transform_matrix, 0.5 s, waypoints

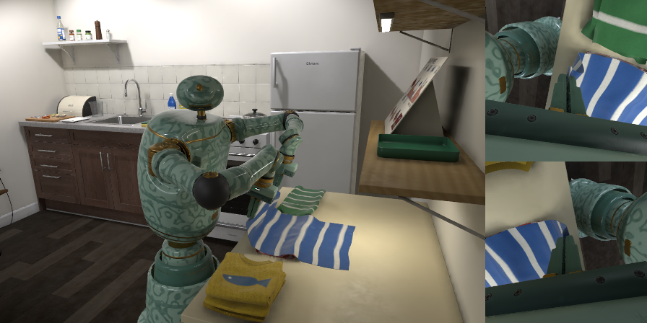R 364 -143 898, -29 1 -96, -96 1 29, 2. L 371 139 898, -28 0 -96, 96 0 -28, 2. Base. Camera 728 -1173 1392, -34 90 -27, 94 35 -2
right matrix: -0.008 -0.957 -0.291 0.364 -1.000 0.007 0.006 -0.143 -0.003 0.291 -0.957 0.898; gripper: 0.002
left matrix: 0.000 0.959 -0.284 0.371 1.000 0.000 -0.002 0.139 -0.002 -0.284 -0.959 0.898; gripper: 0.002
base: 0.000 0.000 0.000

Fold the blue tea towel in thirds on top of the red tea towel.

right matrix: -0.005 -0.924 -0.383 0.411 -1.000 0.006 -0.001 -0.144 0.004 0.383 -0.924 0.869; gripper: 0.000
left matrix: -0.001 0.928 -0.373 0.417 1.000 0.002 0.004 0.140 0.005 -0.373 -0.928 0.869; gripper: 0.001
